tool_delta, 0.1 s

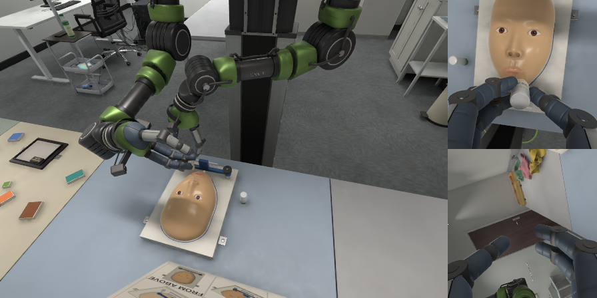R -93 328 297, 94 20 -28, -13 96 26, 30, tips 0 -24 145, 12 23 147, -12 23 147. L -127 475 440, 3 95 -32, -96 12 27, 10, tips 0 14 145, 12 -14 146, -12 -12 146. Base. Camera 1425, -3 72 69, 100 5 0

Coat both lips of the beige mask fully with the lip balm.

R500500500500500500501t500500500i500500500m500499500 L489476482488500496490t500482492i500517492m500512495 B500500500
